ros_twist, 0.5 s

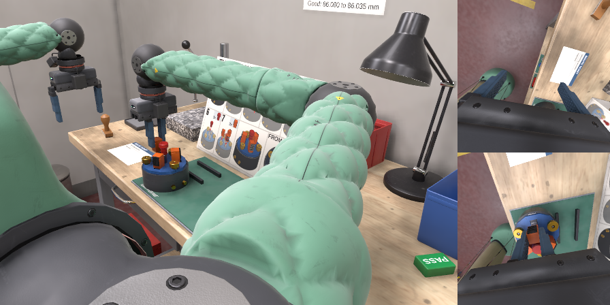R 635 398 117, 0 0 -100, 98 -21 0, 21. L 564 628 169, 1 0 -100, 98 -19 1, 105. Camera 11 -320 508, 72 55 -41, 61 -80 0

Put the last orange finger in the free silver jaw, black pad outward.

right_twist: {linear: {x: 0.005, y: 0.000, z: -0.010}, angular: {x: 0.00, y: -0.02, z: -0.02}}
right_gripper: {position: 0.000}
left_twist: {linear: {x: 0.001, y: 0.000, z: 0.000}, angular: {x: 0.00, y: 0.00, z: 0.00}}
left_gripper: {position: 0.105}
